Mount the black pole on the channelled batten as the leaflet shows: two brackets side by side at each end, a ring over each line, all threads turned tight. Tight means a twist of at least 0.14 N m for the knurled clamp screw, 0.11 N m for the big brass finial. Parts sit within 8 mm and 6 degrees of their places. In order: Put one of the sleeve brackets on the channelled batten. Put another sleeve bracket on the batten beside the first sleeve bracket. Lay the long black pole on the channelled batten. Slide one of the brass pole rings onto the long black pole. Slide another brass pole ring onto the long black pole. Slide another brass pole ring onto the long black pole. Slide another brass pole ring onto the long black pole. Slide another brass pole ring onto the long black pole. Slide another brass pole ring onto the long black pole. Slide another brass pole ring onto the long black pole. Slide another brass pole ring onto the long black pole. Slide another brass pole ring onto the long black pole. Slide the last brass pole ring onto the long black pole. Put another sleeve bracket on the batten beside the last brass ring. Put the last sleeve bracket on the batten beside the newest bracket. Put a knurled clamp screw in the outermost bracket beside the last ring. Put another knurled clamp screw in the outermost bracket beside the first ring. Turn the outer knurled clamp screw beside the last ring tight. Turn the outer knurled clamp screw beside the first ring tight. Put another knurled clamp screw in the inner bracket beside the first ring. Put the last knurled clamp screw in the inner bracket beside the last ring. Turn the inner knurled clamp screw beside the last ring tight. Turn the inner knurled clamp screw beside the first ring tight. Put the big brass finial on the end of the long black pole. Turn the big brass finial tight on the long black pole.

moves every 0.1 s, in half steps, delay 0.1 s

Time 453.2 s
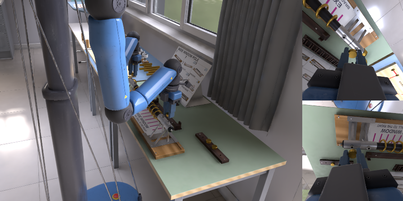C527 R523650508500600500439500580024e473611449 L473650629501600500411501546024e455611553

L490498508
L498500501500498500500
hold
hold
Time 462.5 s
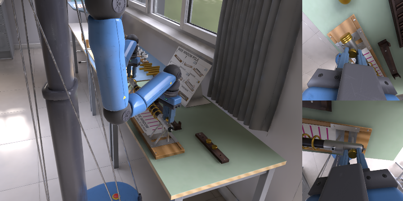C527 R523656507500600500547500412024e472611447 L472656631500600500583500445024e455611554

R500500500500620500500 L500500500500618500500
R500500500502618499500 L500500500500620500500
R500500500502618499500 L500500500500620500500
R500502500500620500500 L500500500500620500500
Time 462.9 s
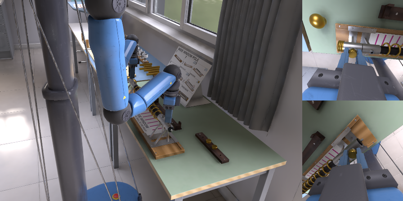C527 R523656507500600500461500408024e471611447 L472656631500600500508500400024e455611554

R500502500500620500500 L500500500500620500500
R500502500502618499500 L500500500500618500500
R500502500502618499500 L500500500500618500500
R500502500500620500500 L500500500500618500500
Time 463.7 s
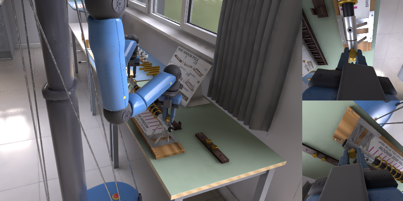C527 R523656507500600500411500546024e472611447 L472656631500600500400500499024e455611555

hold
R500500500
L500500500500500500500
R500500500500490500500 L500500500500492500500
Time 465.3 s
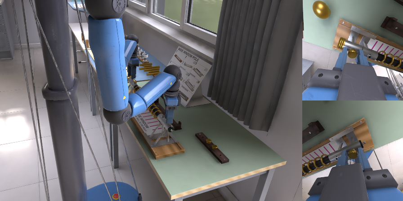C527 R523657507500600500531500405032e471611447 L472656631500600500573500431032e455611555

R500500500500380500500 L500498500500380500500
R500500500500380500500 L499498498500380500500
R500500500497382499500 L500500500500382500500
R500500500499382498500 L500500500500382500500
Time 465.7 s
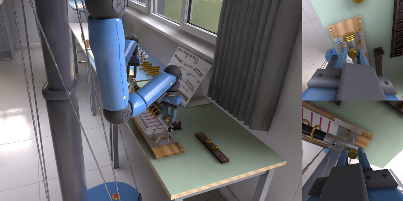C527 R523657507500600500594500465032e472611447 L472656631500600500599500514032e455611554

R500500500500380500500 L500500500500380500500
R499500498500380500500 L500500500500380500500
R500500500500382500500 L500500500500382500500
R500500500500382500500 L500498500500382500500
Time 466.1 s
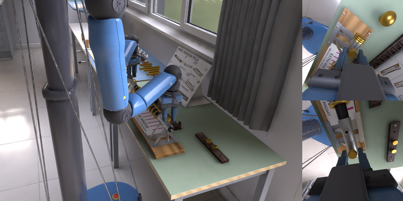C527 R523657507500600500585500552032e472611447 L472656631500600500550500586032e455611554

R500498500499382498500 L500500500500382500500
R500498500499388498486 L500500500500388500486
R500500500500430500500 L500500500500430500500
R500500500500476500500 L500498500500476500500
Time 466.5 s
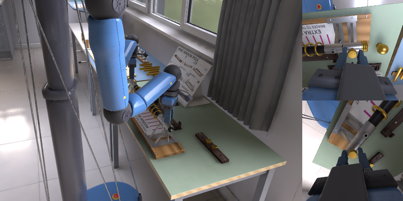C527 R523657507500600500527500596029e472611447 L472656631500600500478500598032e455611554

hold
R500500500500500500500
L500500500
R500500500500500500493
R500500500500500500504 L500500500500500500493
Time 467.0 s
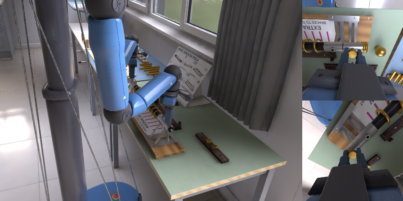C527 R523657507500600500526500597024e472611447 L472656631500600500477500597024e455611554

L500500500500500500504
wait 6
R500500500500550500500 L500500500500550500500
R500500500500600500500 L500500500500600500500
R500500500500618500500 L500500500500616500500
R500500500500618500500 L500500500500618500500
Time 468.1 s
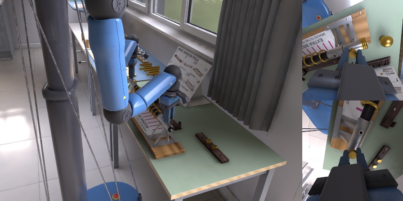C527 R523657507500600500575500566024e472611447 L472656631500600500535500594024e455611554

R500500500500618500500 L500500500500620500500
R500500500500620500500 L500500500500620500500
R500500500500620500500 L500500500500618500500
R500500500500620500500 L500500500500618500500
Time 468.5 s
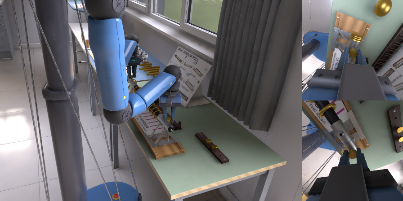C527 R523657507500600500598500482024e472611447 L472656631500600500595500531024e455611554

R500500500502618499500 L500500500500620500500
R500500500502618499500 L500500500500620500500
R500500500501620502500 L500500500500620500500
R500500500501620502500 L500500500500620500500
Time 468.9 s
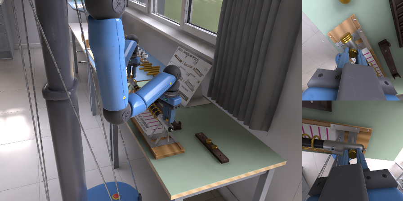C527 R523657507500600500547500412024e472611447 L472656631500600500583500445024e455611554

R500500500500620500500 L500500500500618500500
R500500500500620500500 L500500500500618500500
R500500500500618500500 L500500500500620500500
R502500499500618500500 L500500500500620500500
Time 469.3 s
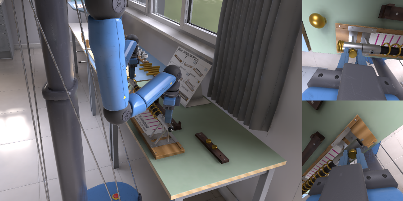C527 R523657507500600500460500408024e472611447 L472656631500600500508500400024e455611554

R502500499500620500500 L502500499500618500500
R500500500500620500500 L502500499500618500500
R500500500500618500500 L502500499500620500500
R500500500500618500500 L500500500500620500500
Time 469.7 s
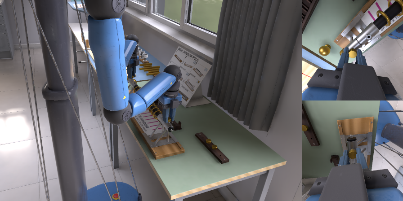C527 R523657507500600500403500474024e472611447 L472656631500600500427500431024e455611554

R500500500500620500500 L500500500500620500500
R500500500500612500510 L500500500500612500510
R500500500500570500508 L500500500500568500508
L500500500500524500500
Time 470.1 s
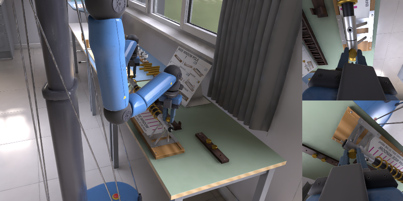C527 R523657507500600500411500547024e472611447 L472656631500600500400500499024e455611554

hold
hold
hold
R499500498500492500500 L500500500500492500500
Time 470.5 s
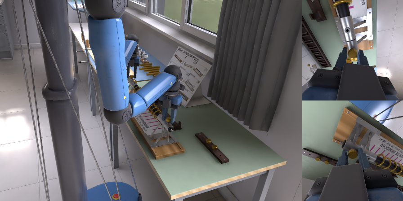C527 R523657507500600500412500548032e472611447 L472656631500600500400500501032e455611554

R499500498500450500500 L500500500500450500500
R500498500500406500500 L500500500500406500500
R500498500500386500500 L499500498500386500500
R500500500502382499500 L499500498500380500500
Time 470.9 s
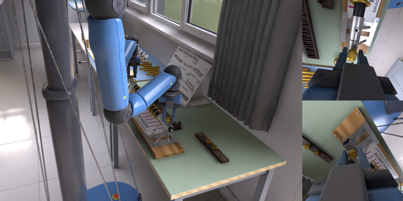C527 R523657507500600500400500491032e472611447 L472657631500600500416500445032e455611554

R500500500502380499500 L500500500500380500500
R500500500500380500500 L500498500500382500500
R500500500499382498500 L500498500500382500500
R500500500499382498500 L500500500500380500500
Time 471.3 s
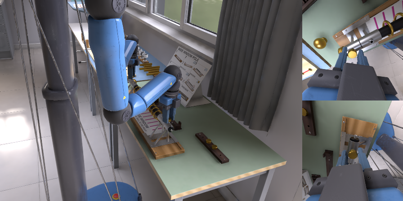C527 R523657507500600500445501416032e471611447 L472656631500600500491500400032e455611554

R500498500500380500500 L500500500500380500500
R500498500498380501500 L500500500500380500500
R500500500500382500500 L500500500500382500500
R500500500500382500500 L500500500500382500500
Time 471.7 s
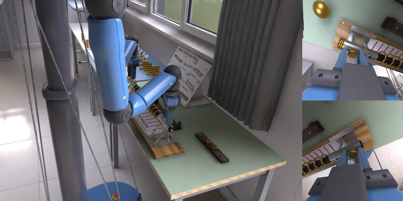C527 R523657507500600500532500405032e472611447 L472657631500600500573500431032e455611554

R499500498500382500500 L500498500500382500500
R500500500499380498500 L500498500500380500500
R500500500499380498500 L500500500500380500500
R500500500500382500500 L500500500500382500500
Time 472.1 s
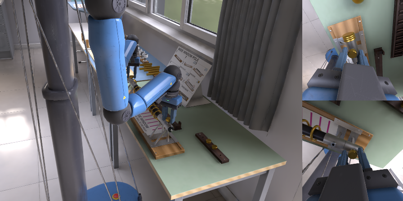C527 R523657507500600500594500466032e471611447 L472656631500600500599500515032e455611554

R500500500500382500500 L500500500500382500500
R500498500500380500500 L500500500500380500500
R500498500499380498500 L500500500500380500500
R500500500499382498500 L500498500500382500500
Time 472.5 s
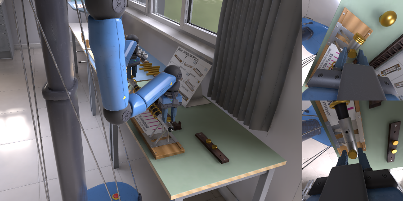C527 R523657507500600500585500553032e471611447 L472657631500600500550500587032e455611555

R499500498500382500500 L499498498500382500500
R500500500500390500487 L499500498500390500486
R500500500500430500500 L500500500500430500500
hold
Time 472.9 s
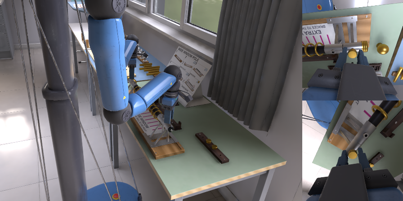C527 R523657507500600500527500596032e472611447 L472656631500600500479500598031e455611555

hold
hold
hold
R500498500500500500492 L500500500500500500492
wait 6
R500498500500550500500 L500500500500550500500
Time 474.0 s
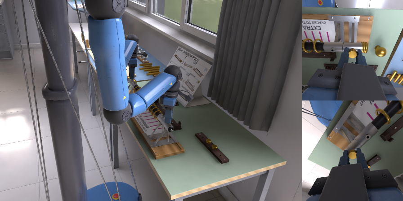C527 R523657507500600500526500597024e472611447 L472656631500600500477500597024e455611555

R500498500500600500500 L500500500500600500500
R500498500500618500500 L500500500500618500500
R500498500500618500500 L500500500500618500500
R500498500500618500500 L500500500500618500500
